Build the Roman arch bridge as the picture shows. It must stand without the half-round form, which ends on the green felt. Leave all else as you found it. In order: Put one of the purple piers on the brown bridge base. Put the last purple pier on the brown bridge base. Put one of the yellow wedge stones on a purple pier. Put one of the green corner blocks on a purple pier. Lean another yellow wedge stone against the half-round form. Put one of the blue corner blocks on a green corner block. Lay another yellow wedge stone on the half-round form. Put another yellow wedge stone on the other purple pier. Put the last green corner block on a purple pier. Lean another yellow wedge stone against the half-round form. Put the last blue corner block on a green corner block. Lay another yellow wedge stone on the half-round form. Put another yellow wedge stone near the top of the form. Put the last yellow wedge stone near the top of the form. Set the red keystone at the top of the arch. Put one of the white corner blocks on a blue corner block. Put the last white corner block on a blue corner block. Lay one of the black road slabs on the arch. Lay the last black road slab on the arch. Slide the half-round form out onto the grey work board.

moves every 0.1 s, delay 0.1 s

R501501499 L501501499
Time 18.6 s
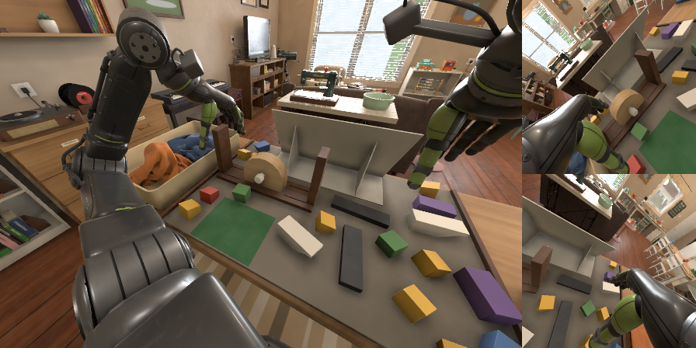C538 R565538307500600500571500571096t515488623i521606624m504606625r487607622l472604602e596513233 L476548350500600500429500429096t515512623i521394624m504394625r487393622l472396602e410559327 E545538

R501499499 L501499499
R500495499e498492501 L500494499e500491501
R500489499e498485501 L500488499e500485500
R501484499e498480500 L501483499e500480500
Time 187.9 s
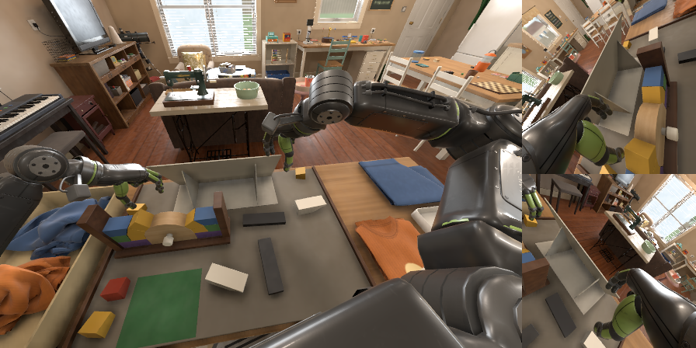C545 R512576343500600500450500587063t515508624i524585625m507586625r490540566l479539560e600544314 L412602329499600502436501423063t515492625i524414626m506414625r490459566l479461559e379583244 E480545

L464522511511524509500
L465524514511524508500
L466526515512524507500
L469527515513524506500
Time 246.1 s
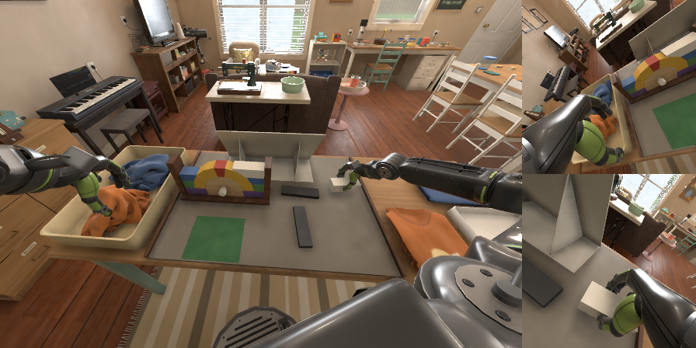C545 R584633373483598500497499600040t515519624i523574625m506573625r490540561l479540555e622557285 L418576309500600500518500402062t514492624i524415625m506415625r490460566l479461560e370556235 E480545

R450472480r500501497l500500498
R450472479499501500500
R450473479r500501498l500501498
R450473478500501500500
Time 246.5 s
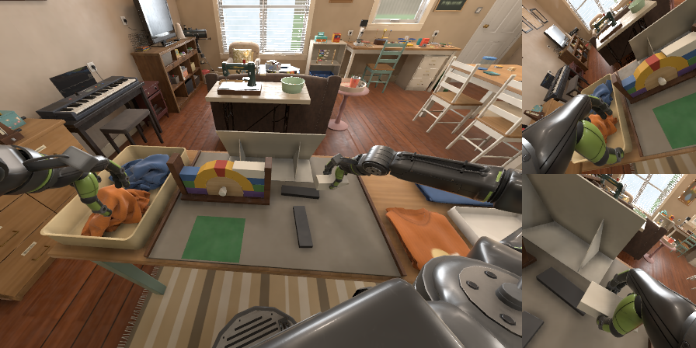C545 R564621364483599500498499600040t515519624i523573625m506573625r490541558l479541553e623556285 L418576309500600500518500402062t514492624i524415625m506415625r490460566l479461560e370556235 E480545

R450473477e490498521
R450473478i500492499r500501499e486496528
R449475478500501501500e480496534
R448477479499501500500
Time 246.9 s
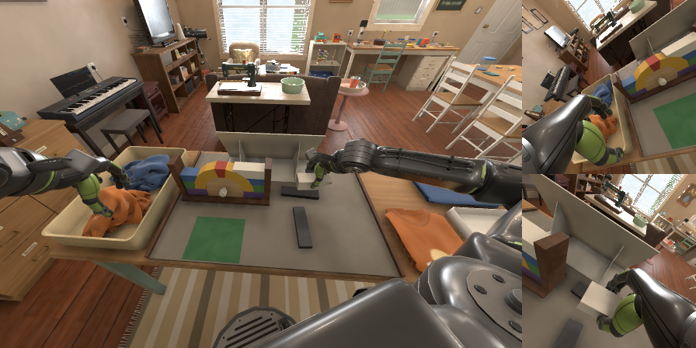C545 R542610355483599501499499600040t515519624i523573625m506573625r490541557l478542552e618557294 L417577309500600500518501402062t514492624i524415625m506415625r490460566l479461560e370556234 E480545

R447477481499501500500m499491498r499501499l500500499 L500500499
R445479485
R444482489500501500500e450489544
R443485496
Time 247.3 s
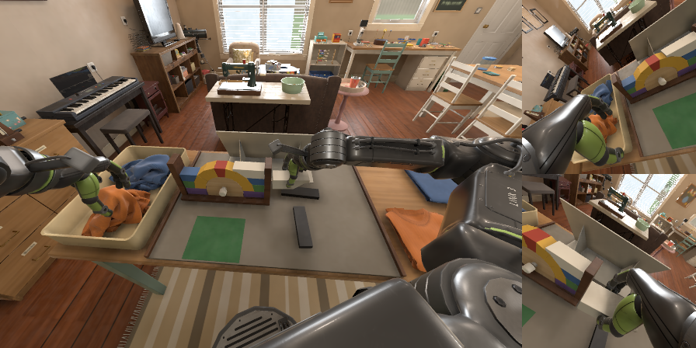C545 R519599347482598501501500600040t515519624i524574625m506574625r490542556l478542551e603555312 L418577309500600500518500402062t514492624i524415625m506415625r490460566l479461560e370556235 E480545

R442488502
R441491508500501500500
R442494513
R443495517500501501500e442491515
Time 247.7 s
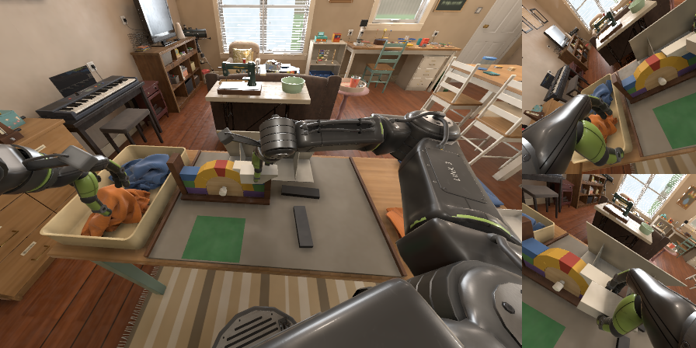C545 R493593348483599501503500600040t515519624i524574625m506574625r490542556l478542551e578551328 L418576309500600500518500402062t514492624i524415625m506415625r490460566l479461560e371556235 E480545

R444498519
R445500522
R446503524501501500500
R448505525
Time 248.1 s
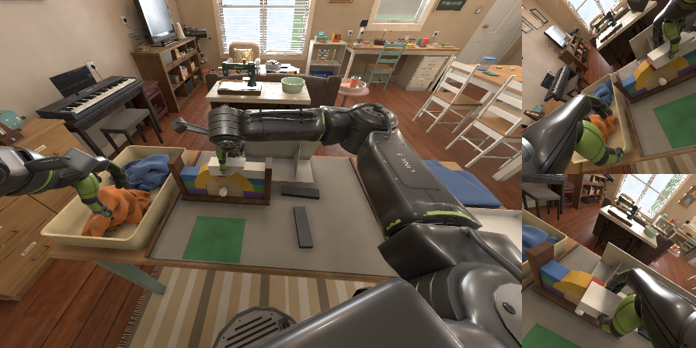C545 R465592358483599500504500600040t515519624i524574625m506574625r490542556l478542551e546550332 L418577309500600500518500402062t514492624i524415625m506415625r490460566l479461560e371556234 E480545

R450509524501501501500
R458512522
R467514518e462505490
R480515512e475502492
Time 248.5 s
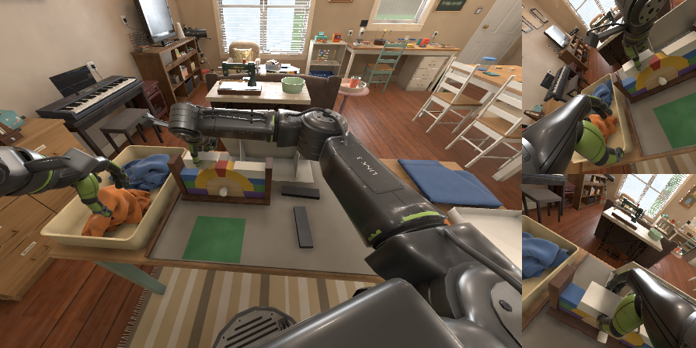C545 R446595366483599500506501600040t515519624i524574625m506574625r490542556l478542551e530552330 L418577309500600500518500402062t514492624i524415625m506415625r490460566l479461560e371556234 E480545

R490513506e485504496 Le499496501
R498508503e493503498
hold
hold
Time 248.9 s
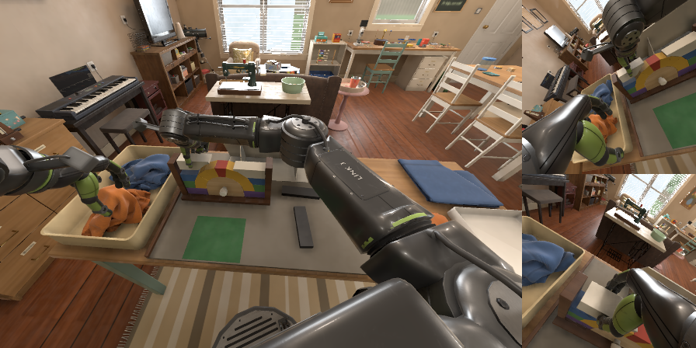C545 R439600370483598501506500600040t515519624i524574625m506574625r490542556l478542551e522554327 L418577309500600500518500402062t514492624i524415625m506415625r490460566l479461560e371555234 E480545

hold
hold
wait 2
R504500500
hold
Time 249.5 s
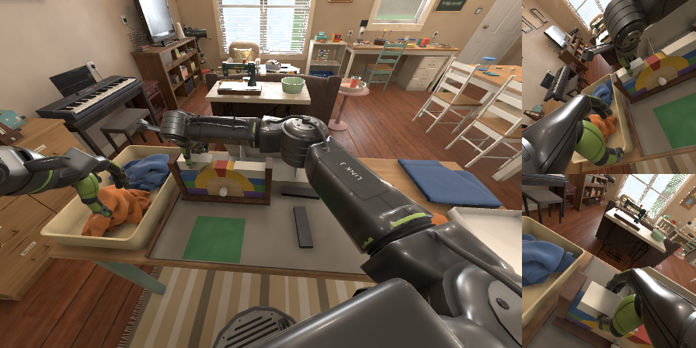C545 R440601370483598501506500600040t515519624i524574625m506574625r490542556l478542551e523554327 L418577309500600500518500402062t514492624i524415625m506415625r490460566l479461560e371555234 E480545

hold
hold
R499505499500501500500
R496509499
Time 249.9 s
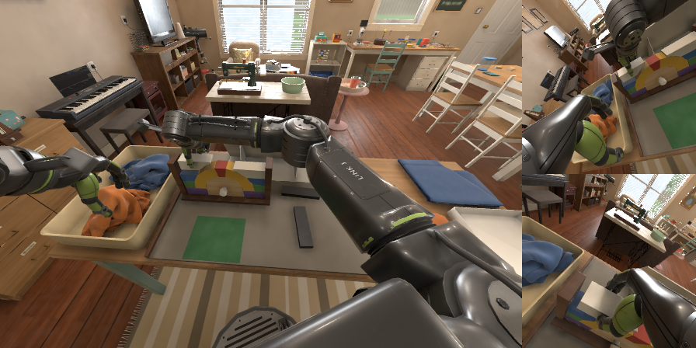C545 R440600370483598501506500600040t515519624i524574625m506574625r490542556l478542551e523554327 L418577309500600500518500402062t514492624i524415625m506415625r490460566l479461560e371555234 E480545

R495511499501501501500
R495510500
R496509500501500501500
R498508500
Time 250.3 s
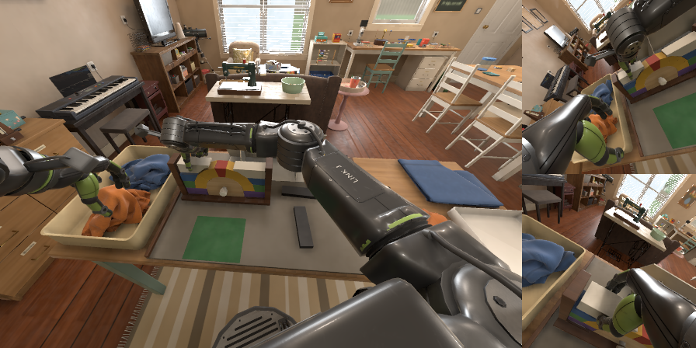C545 R438605370482598502507499600040t515519624i524574625m506574625r490542556l478542551e520557326 L418577309500600500518500402062t514492624i524415625m506415625r490460566l479461560e371555234 E480545

R500506500
R500503499
hold
R501501499
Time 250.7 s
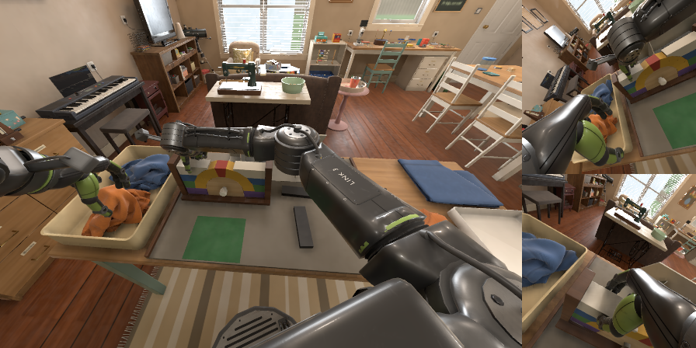C545 R436607370482598503507498600040t515519624i524574625m506574625r490542556l478542551e519558326 L418577309500600500518500402062t514492624i524415625m506415625r490460566l479461560e371555234 E480545

Rt502517497i499491498m500490497r500501500
hold
Rt502513498i499493499m500493498
Rt500505500i500498500m500498500r500499500
Rt500499500i500501500m500501500
Rt500497500i500503500m500503500
Rt500496500i500505500m500505500
Rt500490500i500511500m500512500r500499504l501498502
Rt500492500i500509500m500509500l501498505
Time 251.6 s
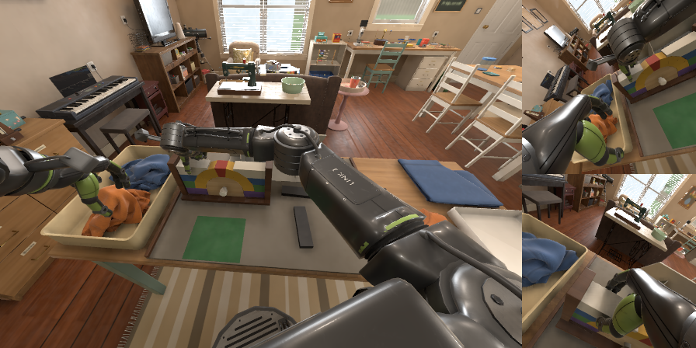C545 R436607370482598503507499600047t515515625i524577625m506577626r490542556l478542551e519559326 L418577309500600500518500402062t514492624i524415625m506415625r490460566l479461560e371555234 E480545

Rt500496500i500505500r500499507
hold
Rl500500503
R502499500r500500502l500500503
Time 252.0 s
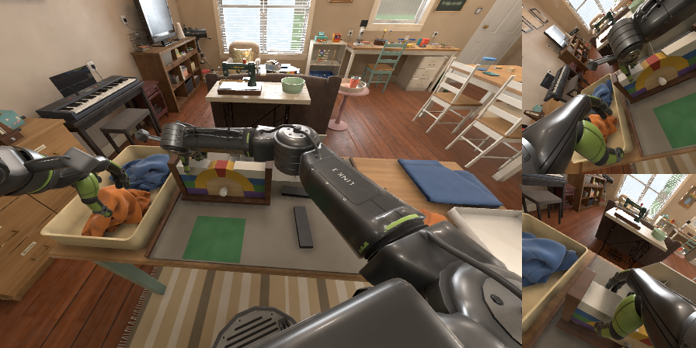C545 R436608370482598503507498600062t515508625i524586626m506586626r490541563l479540555e519559326 L418577309500600500518500402062t514492624i524415625m506415625r490460566l479461560e371555234 E480545

R502492500r500500502
R503483499r500500502l500500502
R512473497
R524469495
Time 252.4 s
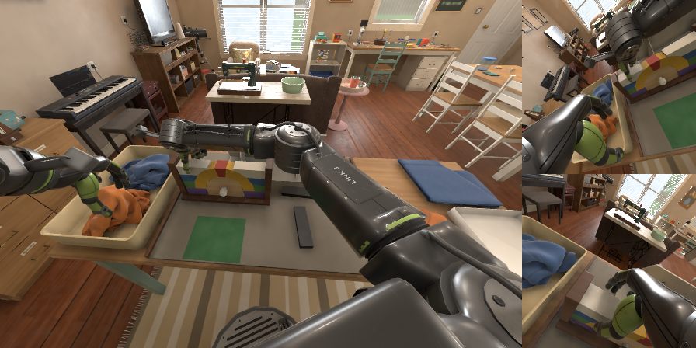C545 R437604370481598503507498600062t515508625i524586626m506586626r490541565l478539559e520557326 L418577309500600500518500402062t514492624i524415625m506415625r490460566l479461560e371555234 E480545

R539474494500500499500e537480511
R551482493500501498500
R558488493499501497500l501500500
R559492495499501497500
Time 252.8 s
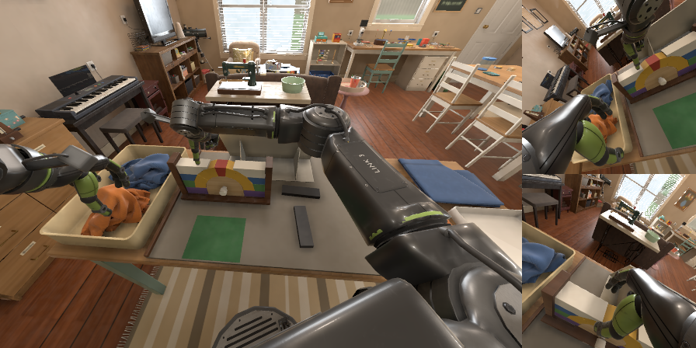C545 R455591368483598504508498600062t515508625i524586626m506586626r490541566l478539559e541548332 L418576309500600500518500402062t514492624i524415625m506415625r490460566l479461560e371555234 E480545

R558496496499501497500
R558499496499501497500e551494498
R559502497499501497500e553494494
R559504498499501497500
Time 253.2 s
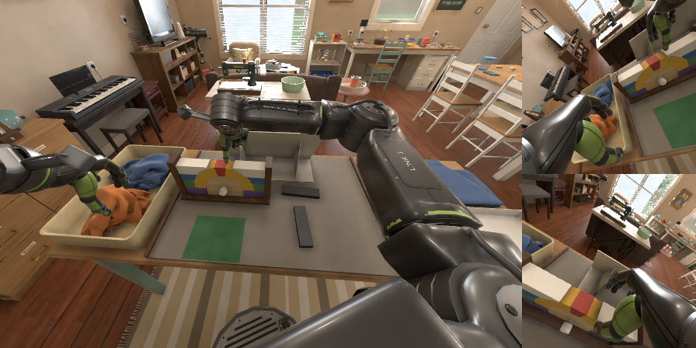C545 R477589366486599503509498600062t515508625i524586626m506586626r490541566l479539559e558548332 L418576309500600500518500402062t514492624i524415625m506415625r490460566l479461560e371555234 E480545

R559507498498501497500
R558508498499501497500
R557513499499500497500
R556517500499500497500e546505477
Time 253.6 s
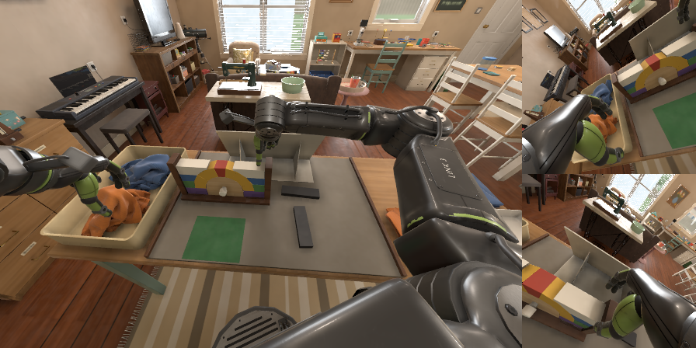C545 R502592366490600502510499599062t515508625i524586626m506586626r490541566l479539559e580550326 L418577309500600500518500402062t514492624i524415625m506415625r490460566l479461560e371555234 E480545

R553522500499501497500e541505476
R550527501e536507475
R544536502499501498500
R538542503499501497500
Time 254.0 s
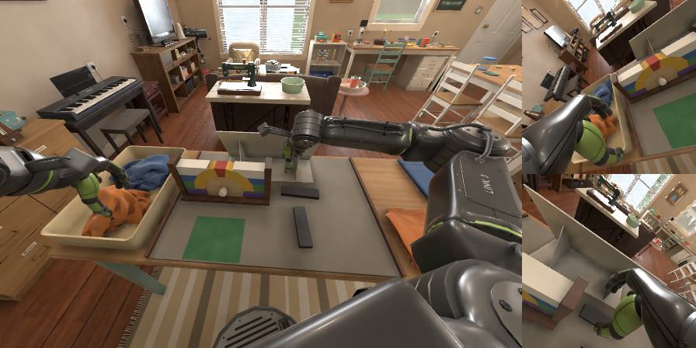C545 R525602366494600501511499599062t515508625i524586626m506586626r490541566l479539559e599554316 L418577309500600500518500402062t514492624i524415625m506415625r490460566l479461560e370555234 E480545

R530547504500501497500
R523548504500501497500
R516545504500501498500
R509537503500501499500
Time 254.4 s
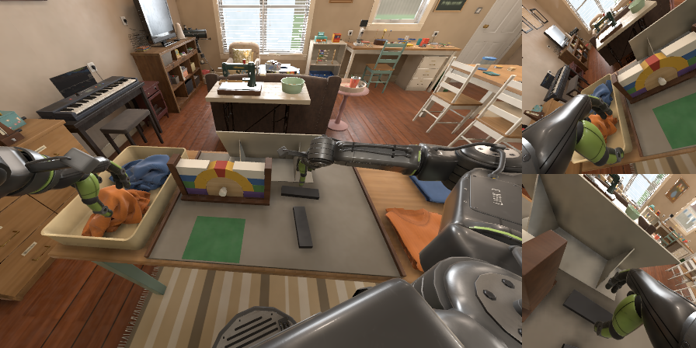C545 R539621368498600500512500599062t515508625i524586626m506586626r490541566l479539559e605560310 L418577309500600500518500402062t514492624i524415625m506415625r490460566l479461560e370555234 E480545

R504527501500501499500e497503503
R502517500
R500508500
R500503499
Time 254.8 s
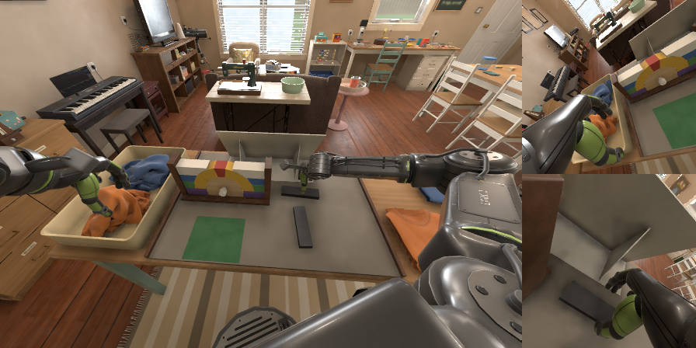C545 R542634370500600500513500599062t515508625i524586626m506586626r490541566l479539559e604563311 L418577309500600500518500402062t514492624i524415625m506415625r490460566l479461560e370555234 E480545

hold
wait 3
R499500499
R498500499
hold
